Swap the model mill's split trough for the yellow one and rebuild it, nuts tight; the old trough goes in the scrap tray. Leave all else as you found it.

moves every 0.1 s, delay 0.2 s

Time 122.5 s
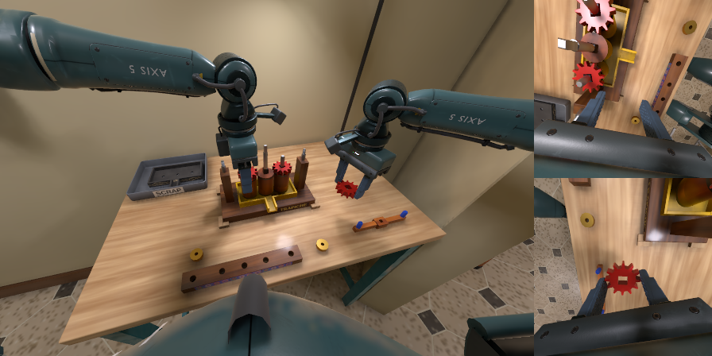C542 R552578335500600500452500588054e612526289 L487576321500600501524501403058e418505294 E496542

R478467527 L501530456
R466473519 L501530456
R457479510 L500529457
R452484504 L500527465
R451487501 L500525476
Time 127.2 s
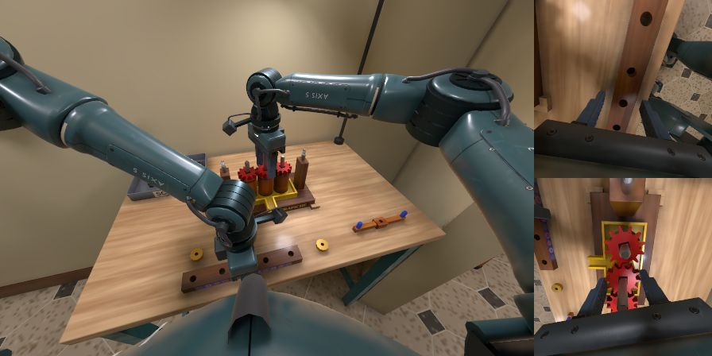C542 R498581348500600500452500588054e565525313 L487607291500600500524500403058e424511299 E496542

L500506500
L500502500500500500500
hold
hold
hold
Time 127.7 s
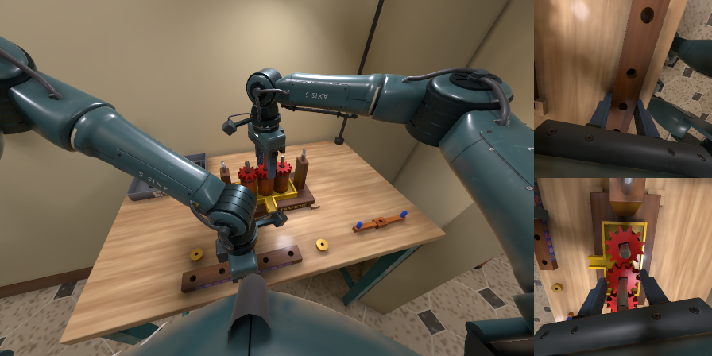C542 R498581348500600500452500588054e565525313 L487610291500600500523500403036e425513300 E496542

hold
L500500500500500500490
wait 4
R500492500 L500491500
R500482500 L499482501
R500470500 L493473506
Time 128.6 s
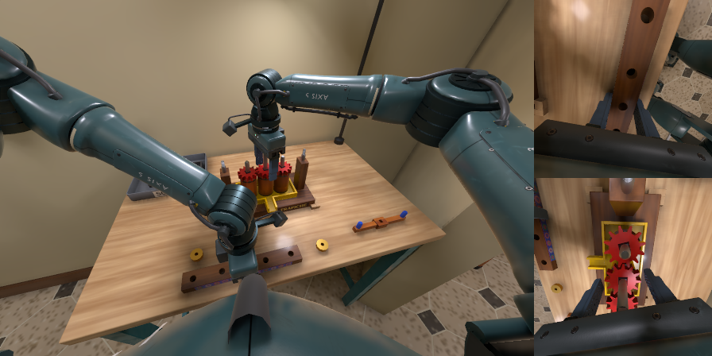C542 R499581348500600500452500588068e565524312 L487609291500600500523500403036e424512299 E496542

R501463500 L486467513
R509463502500501500500 L480462519
R521470505500502500500 L477460522
R536483509500504500500 L476460524
R545497508500504500474e534498492 L475460524
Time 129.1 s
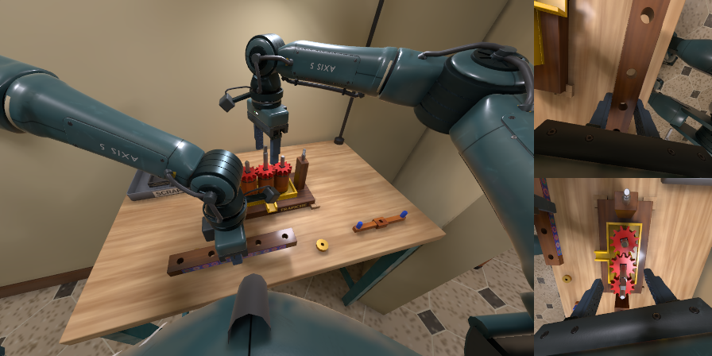C542 R501564348500600500453500588068e567517310 L480592297500600500523500403036e410505291 E496542

R546511497500505500500e542502489 L475460524500500500500e477492478
R540519482500506500500 L475460524e482492481
R530525470500506499500 L477460525e487494485
R519529463499505500500 L480461526e493495490
R513531459499505500500 L492464531e506493500
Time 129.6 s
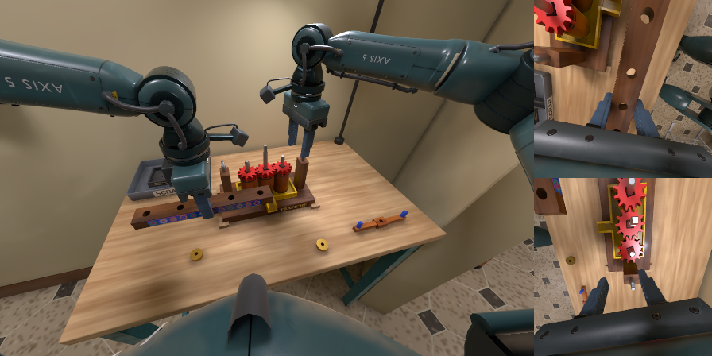C542 R523567345500600501461499592042e589519304 L467570311500600500523500403036e398501280 E496542

R511531458500505500500 L507469535e521492511
R511531458499505500500 L524479535e534493520
R511530458499505500500 L536491533e542497524
R510530458500504500500 L543497531e547500525
R510530460499504500500 L546499529e549503523
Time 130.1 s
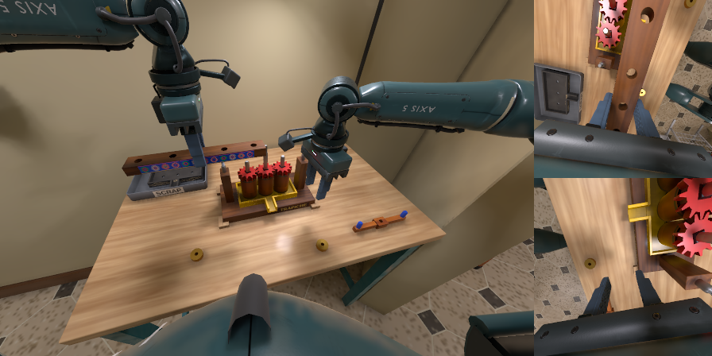C542 R530584323500600500470500595042e602525297 L470554328500600500523500403036e410498286 E496542

R508528467499504500500 L546500528e551506521
R505526477 L544502527e551509517
R503520488 L537505523e544511513
R501513496 L528508518e533511509
R500506499 L515510510
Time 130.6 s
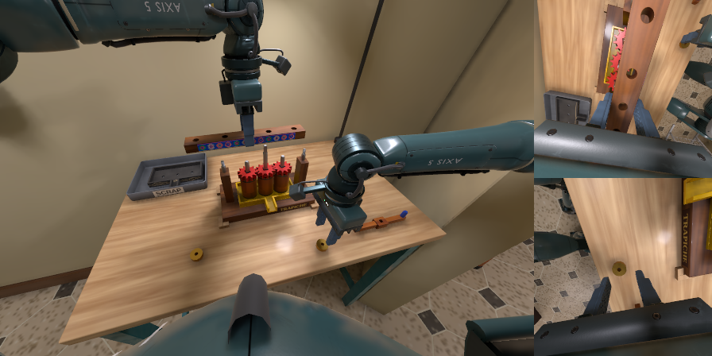C542 R534599306500600500476500597042e607531294 L494554343500600500523500403036e437502297 E496542

L505511503
L500507500
L499502500
hold
hold
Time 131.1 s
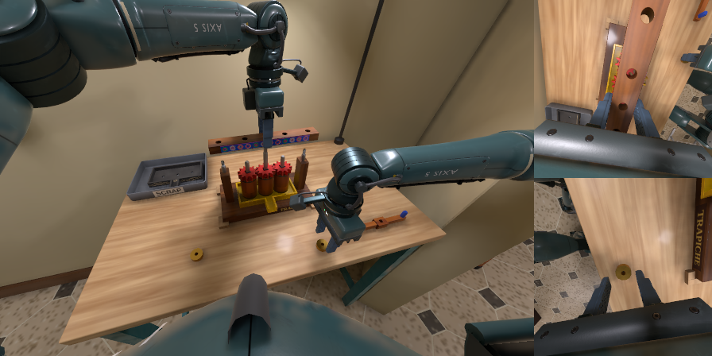C542 R535601306500600500476500597042e607531294 L499559347500600500523500403036e441505298 E496542

L500503500
L500506499
L500508499
L500508500
L500508500
L500507500
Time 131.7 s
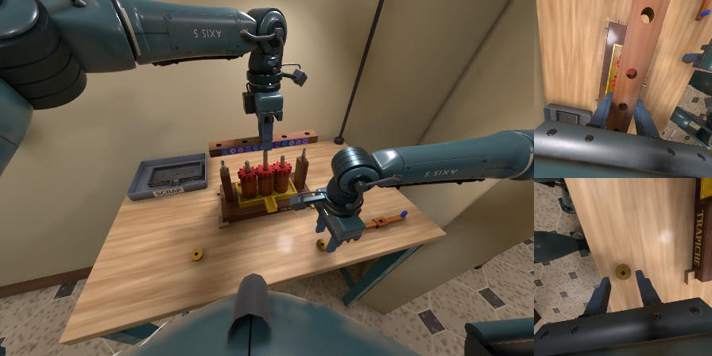C542 R535601306500600500476500597042e607531294 L499561347500600500523500403036e440506299 E496542

hold
hold
hold
L500500500
L501501500
L501503500
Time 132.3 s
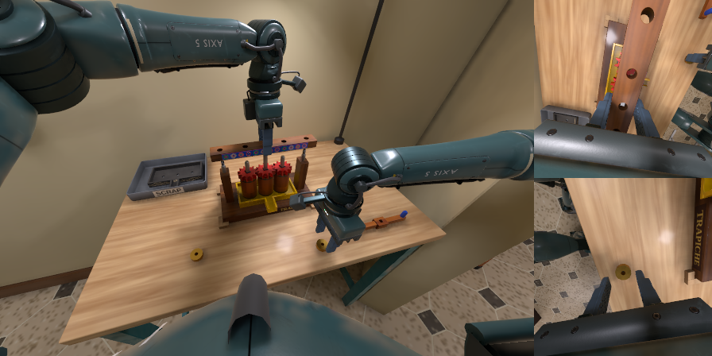C542 R535601306500600500476500597042e607531294 L499564347500600500523500403036e440507299 E496542

L500504500
L500504500
L500504500
L500505500
L500505500
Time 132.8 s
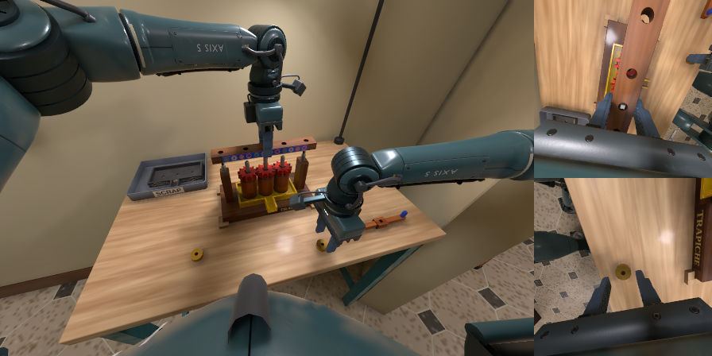C542 R535601306500600500476500597042e607531294 L499566347500600500523500403036e440507300 E496542

L500505500
L500505500
L500505500
L500505500
L500505500
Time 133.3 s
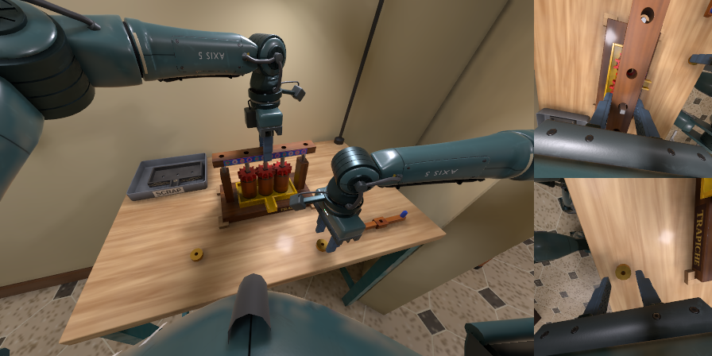C542 R535601306500600500476500597042e607531294 L499569347500600500523500403036e439509300 E496542

L500505500
L500505500
L500505500
L500505500
L500505500
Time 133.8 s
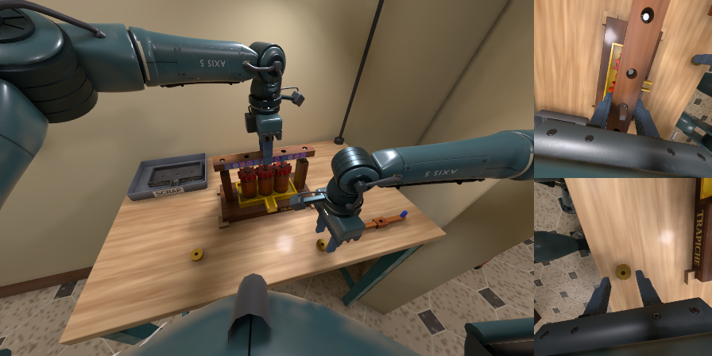C542 R535601306500600500476500597042e607531294 L499572347500600500523500403036e439510301 E496542

L500505500
L500505500
L500504500
L500504500
L500505500
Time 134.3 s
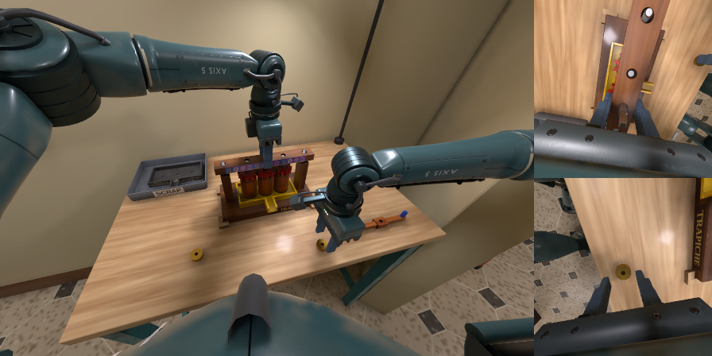C542 R535601306500600500476500597042e607531294 L499575347500600500523500403036e439511301 E496542

L500505500
L500503500
hold
hold
L500500500
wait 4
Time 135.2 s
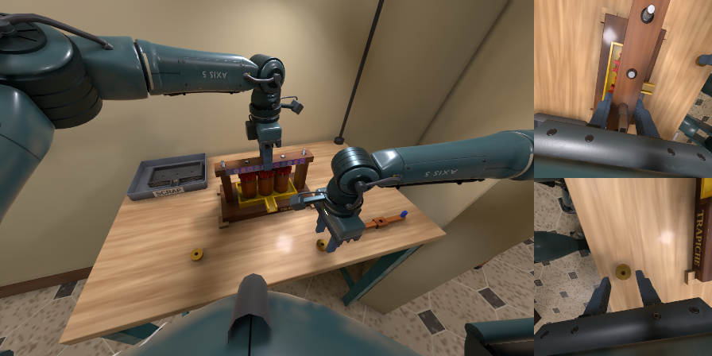C542 R535601306500600500476500597042e607531294 L499576347500600500523500403036e439512302 E496542

hold
L500500500500500500514
hold
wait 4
L500492500
L500481500
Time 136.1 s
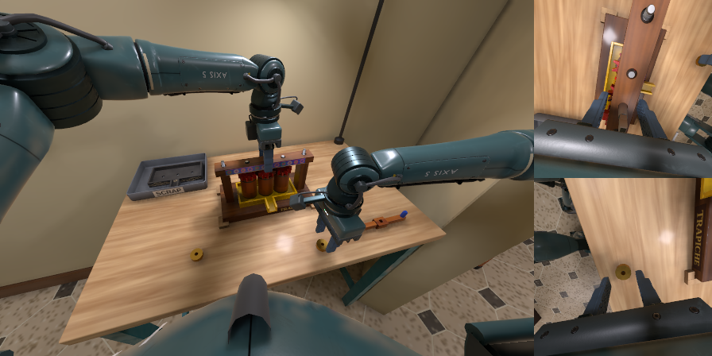C542 R535601306500600500476500597042e607531294 L499576347500600500523500403050e439512302 E496542

L500469499
L497463496
L486471484
L475486471499500500492
L469503465
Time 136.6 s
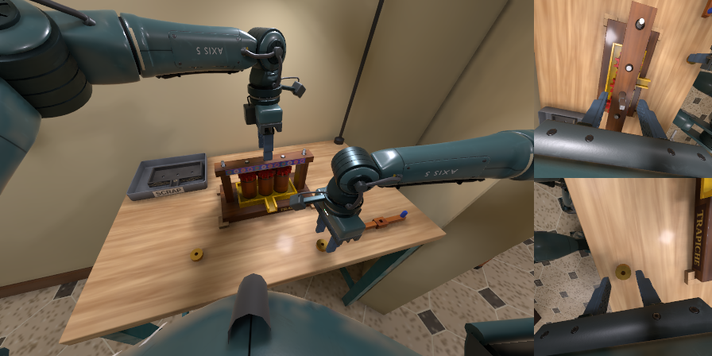C542 R534601306500600500476500597042e607531294 L498562345500600501523501403050e436505298 E496542

L468516464
L469525464e459498486
L470530465
L471533467
L472534467
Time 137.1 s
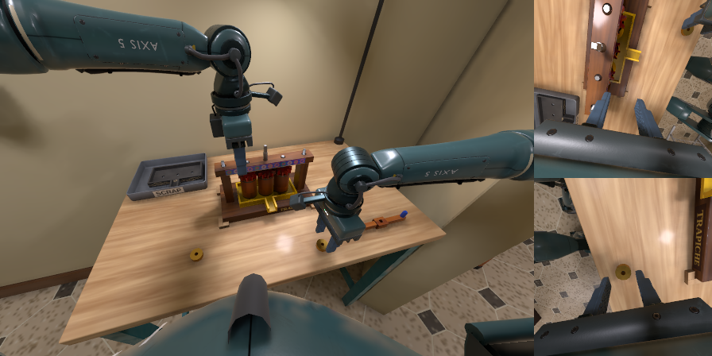C542 R535601306500600500476500597042e607532294 L482569327500600500523500403042e413502291 E496542

L472533467
L472533468500500500500
L472533468e475510486
L473533469e477510486
L478530474
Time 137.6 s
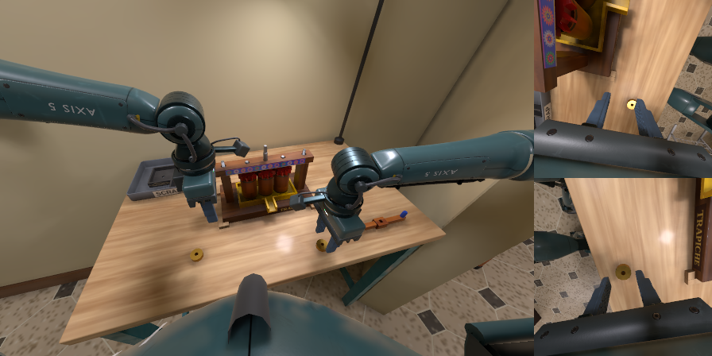C542 R535602306500600500476500597042e607532294 L466587309500600500523500403042e397508284 E496542

L484527481
L492521490
L498514497
L500507500
L500502501
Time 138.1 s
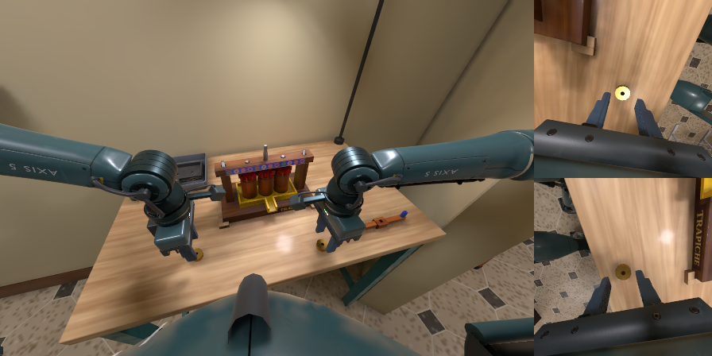C542 R535601306500600500476500597042e607531294 L457601298500600500523500403042e391514282 E496542

hold
L500500500
R500501500 L500501500
R500505500 L500505500
R500509500 L499509501
R500513501 L499513501
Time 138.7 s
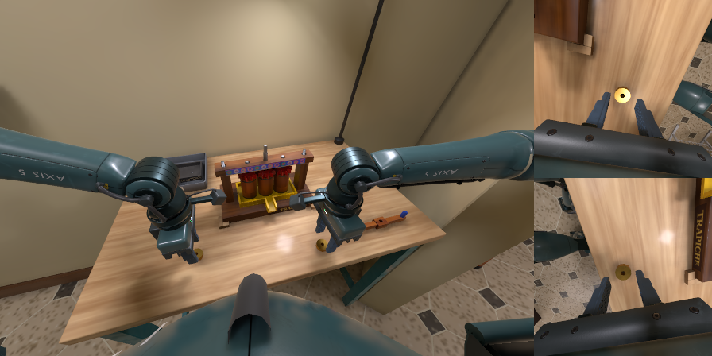C542 R535602306500600500476500597042e607532295 L457603299500600500523500403042e391515282 E496542

R500515500 L500515500
R500512500 L500512500e499512504
R500508500 L500508500e496514502
L500504500
hold
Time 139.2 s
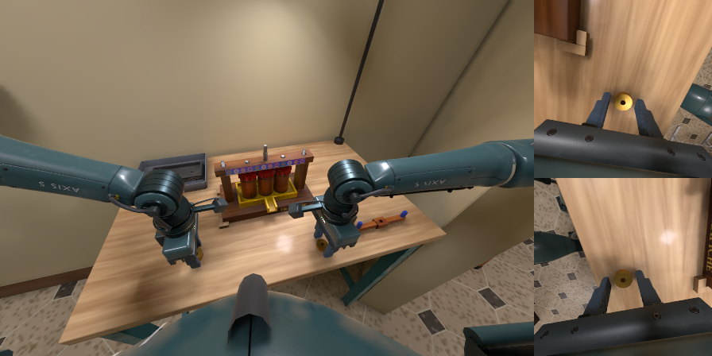C542 R535609306500600500476500597042e607535296 L457609299500600500523500403042e391520284 E496542

R500500500
R500500500500500500479 L500500500500500500479
hold
hold
hold
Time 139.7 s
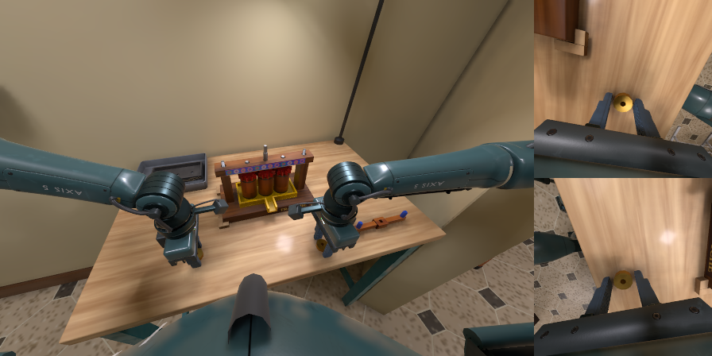C542 R535609306500600500476500597030e607535296 L457610299500600500523500403028e391521284 E496542

hold
L500500500500500500492
R500500500500500500492
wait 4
R500493500 L500492500
R500485502500499500500 L500484501500498500500
R498477509500492500500 L501478503500490500500
R497472518500483500500 L502477505500481501500
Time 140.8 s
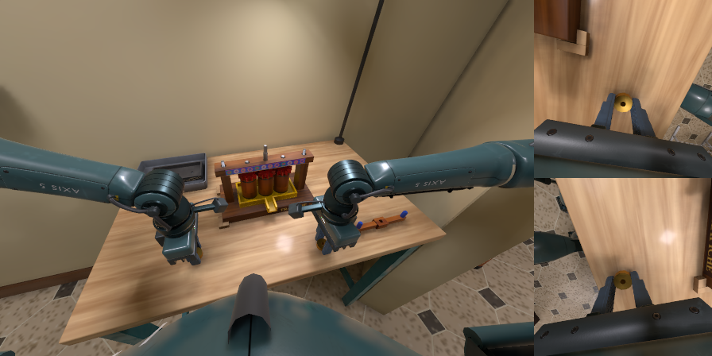C542 R534606306500600500475500597027e607534295 L457606299500600500524500403027e390519283 E496542

R495469528500474500500 L504476509500470500500
R494469534500469500500 L504475512500462500500e505485497
R493468537500466500500 L505473514500456500500e507482497
R493468537501466500500 L506472515500453500500e508482498
R492468537501466500500 L506474517500452500500e510483499
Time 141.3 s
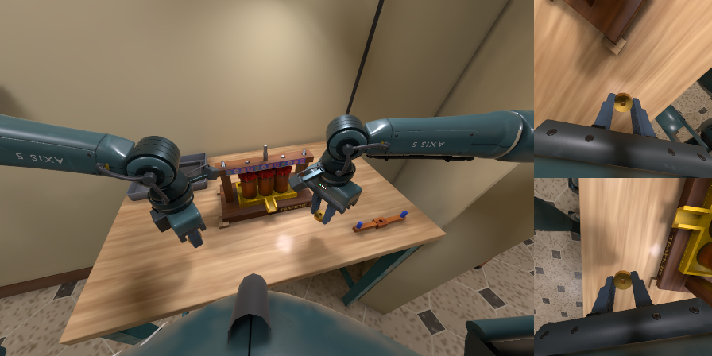C542 R532589321500600499433501574027e603527297 L459593304500600500575500433027e391512281 E496542

R492468537500465500500 L507476519500452500500e512484501
R493469536500465500500 L507477521500453500500e513485502
R493468537501466501500 L508478522500453500500e515484502
R493469537501466500500 L508480523500452500500e518484503
R494472534500468500500 L509481525500452500500
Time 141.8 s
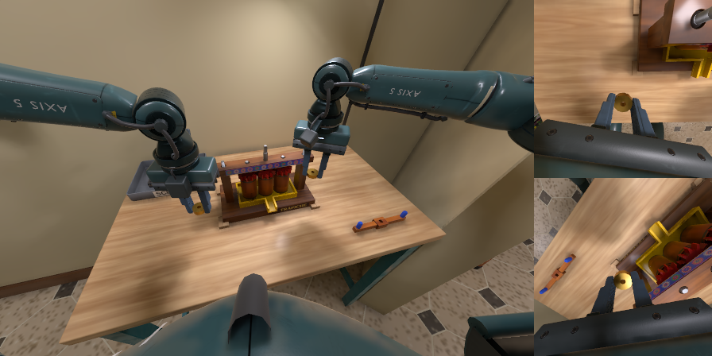C542 R528572341500600500402500519027e593522303 L463579315500600500598500517027e398503282 E496542

R495479529501473500500 L509481526500452500500
R496490521501480500500 L509482526500452500500
R498500512501488500500 L509482526500452500500
R499507504 L510482526500453500500
L509483525500455500500e526488503
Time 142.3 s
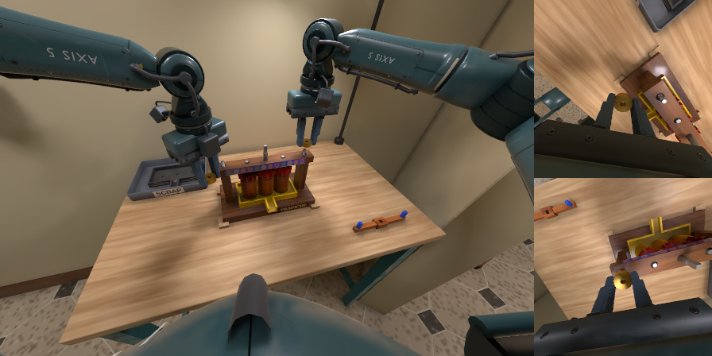C542 R525563354500600500403500476027e583520307 L468569329500600500547500588027e409496284 E496542

L508485523500458500500
L507491518500466500500
R500500500 L505499513500476500500
L502506507500487500500
L500509502
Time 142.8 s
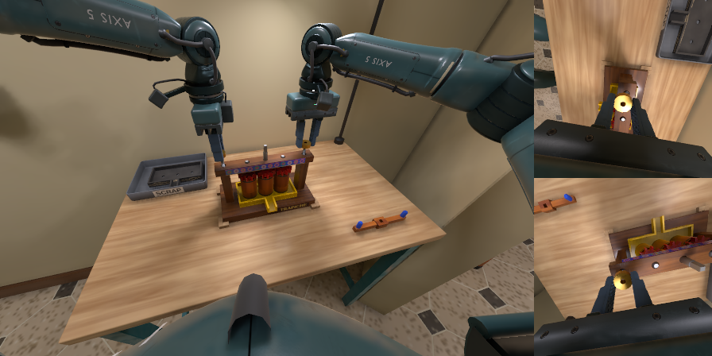C542 R525564354500600500403500476027e583521307 L472563340500600500480500598027e420492286 E496542

L500507500
hold
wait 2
L499500500
R500501500
R500502500 L499502500
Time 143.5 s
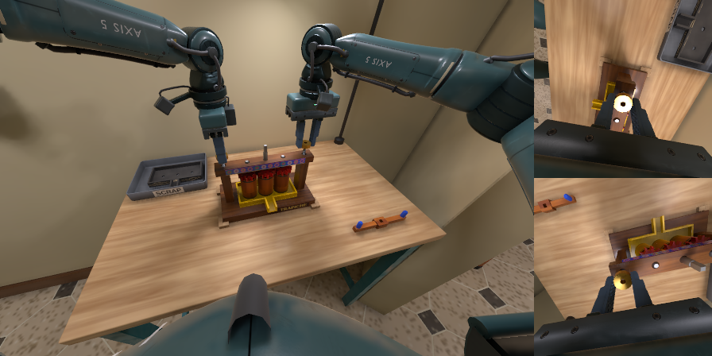C542 R525564354500600500403500476027e583521307 L472566340500600500476500597027e421493287 E496542

R500504500 L499504500
R500505500 L500505500
R501505500 L500504500
R501504500 L500504500
R500504500 L500504500
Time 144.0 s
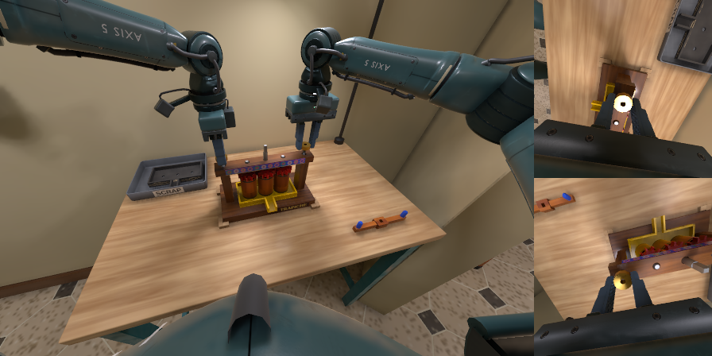C542 R525566354500600500403500476027e583522307 L472568340500600500476500597027e421493288 E496542

R499505500 L500505500
R500505500e500499500 L500505500
R500504500 L500504500
hold
hold
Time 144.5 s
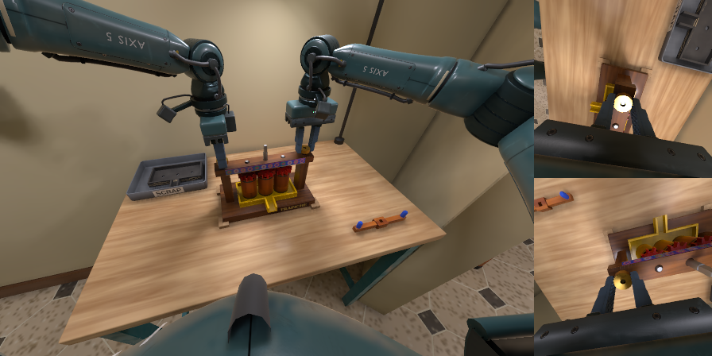C542 R525569355500600500403500476027e583522307 L472570340500600500476500597027e421494288 E496542

R500502500499511500500 L500502500500510500500
R500502500499530500500 L500502500500529500500
R500502500500543500500 L500502500500543500500
R500502500500547500500 L500502500501548500500
R500502500500548500500 L500502500501548500500
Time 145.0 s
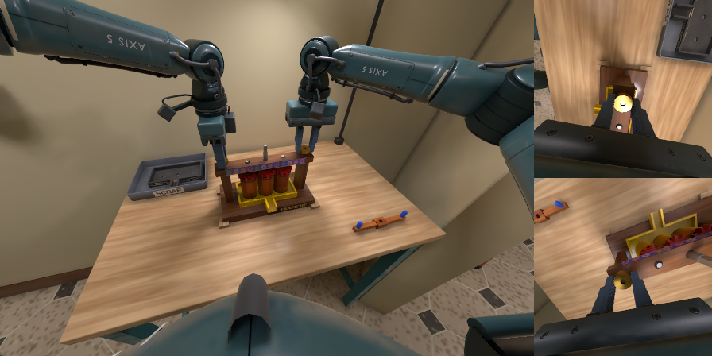C542 R525569355500600500400500504027e583522307 L472570340500600500504500600027e419497289 E496542

R500502500500549500500 L500502500500549500500
R500502500500548500500 L499502500500548500500
R500503500500548500500 L499502501500548500500
R500503500500548500500 L499502501500549500500
R500502500499548500500 L499502501501548500500
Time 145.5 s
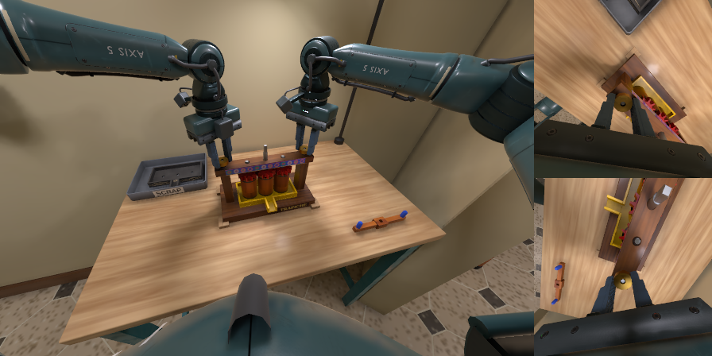C542 R525569355500600500440500580027e583520307 L472570340500600500580500560027e415503292 E496542

R500502500500548500500 L499502501500548500500
R500502500500548500500 L499502501500548500500
R500502500499548500500 L499502501500548499500
R500502500500549500500 L499502501500548500500
R500502500500549500500 L499502501500548500500
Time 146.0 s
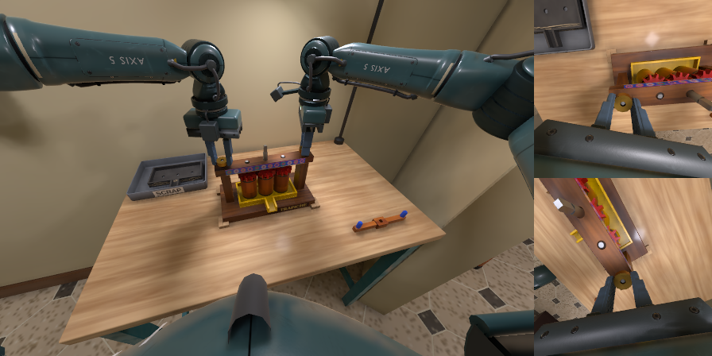C542 R525569355500600500524500597027e583519307 L472570340500600500597500475027e412509294 E496542

R500503500499548500500 L499502501500548499500
R500503500499548500500 L499502501500549500500
R500502500500548500500 L499502501500548500500
R500502500499549500500 L499502501500548500500
R500502500499549500500 L499502501500548500500
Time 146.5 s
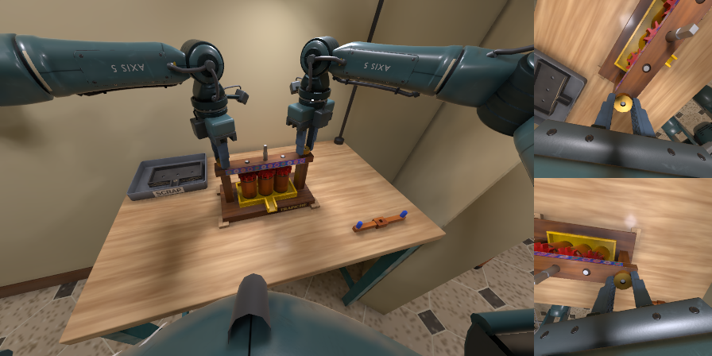C542 R525569355500600501591500542027e583517306 L472570340500600500541500409027e411514296 E496542

R500503500500548500500 L499502501500549500500
R500503500500547500500 L499502501500548500500
R500503500499548500500 L499503501500548500500
R500502500499549500500 L499503501500548500500
R500503500499548500500 L499502501500548500500
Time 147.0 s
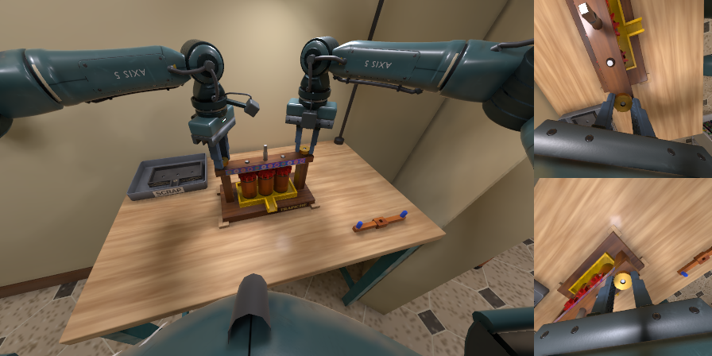C542 R525569355500600501589500455027e582515305 L472570340500600500455500411027e410518297 E496542

R500503500499548500500 L499502500500548500500
R500503500499544500500 L499502500500544500500
R501502500499526500500 L499502500500527500500
R501502500499509500500
hold
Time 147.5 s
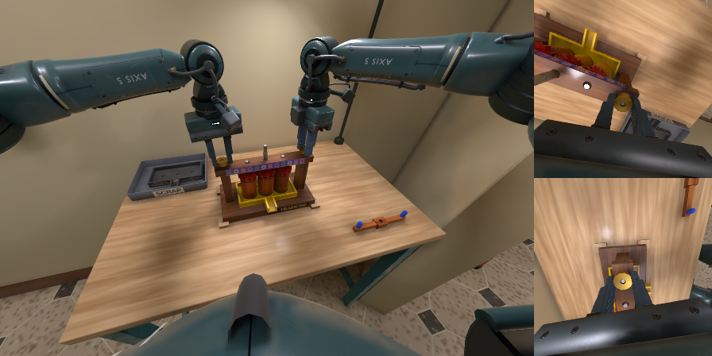C542 R525569355500600500528501404027e582512305 L472570340500600500404500473027e409521298 E496542

hold
R500500500500500500500 L500500500
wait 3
R500500500500500500515 L500500500500500500515
hold
hold
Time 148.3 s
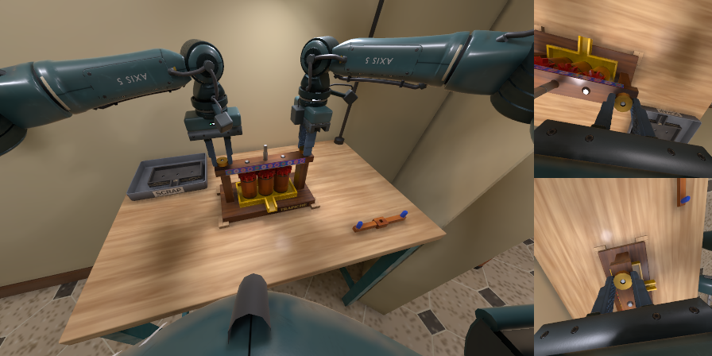C542 R525569354500600500524500403027e582512304 L472570340500600500403500476027e409521298 E496542

hold
R500500500500497500500 L500500500500498500500
R500502500500479499500 L500501500500479500500
R501503500499457499500 L499502501500457500500
R500502500499446500500 L499502501499445500500
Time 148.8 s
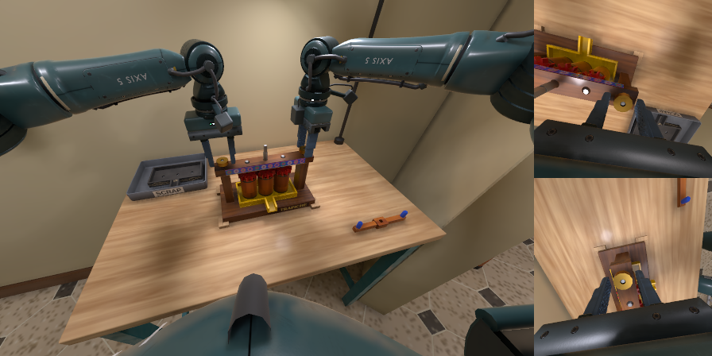C542 R525569354500600500530500405042e582513305 L472570340500600500404500471042e409521297 E496542

R500501500500443500500 L500501500499443500500
R500500501501443500500 L500500499500443500500e501491498
R500500500500443500500 L500500500500443500500
R500500500500443500500 L500500500500443500500
R500501500500442501500e502505501 L500500500500442500500
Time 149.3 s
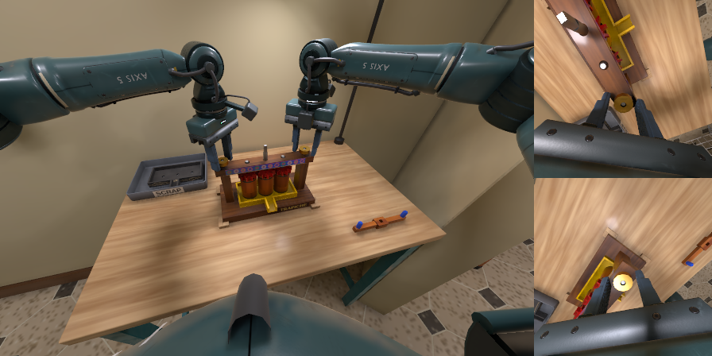C542 R525570355501600500597499475042e583517306 L472571340500600500474500403042e410518297 E496542

R500500500500443501500 L500500500500443500500
R500500500500443500500 L500500500500443500500
R500500500500443500500 L500500500500443500500e503489497
R500500500500443500500 L500500500500443500500
R500500500500443501500 L501500500500443500500
